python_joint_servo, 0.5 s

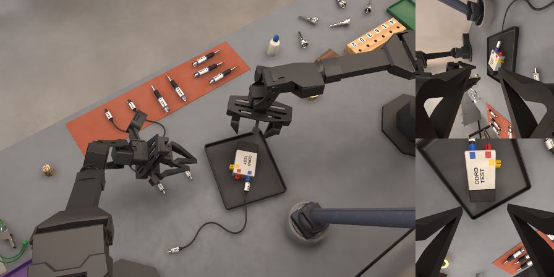R joints 67 31 69 2 76 107, 255 5 99, -1 7 -100, 65 76 5, 66. L joints 22 1 132 69 76 -40, 245 196 141, -39 -82 -41, 16 38 -91, 40. Camera -51 368 936, 37 -27 -89, -52 -85 5
right.servo_j([1.165, 0.539, 1.208, 0.042, 1.333, 1.863])
right.gripper.move(0.066)
left.servo_j([0.382, 0.011, 2.298, 1.209, 1.330, -0.693])
left.gripper.move(0.040)

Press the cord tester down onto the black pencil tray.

right.servo_j([1.166, 0.536, 1.190, 0.042, 1.357, 1.866])
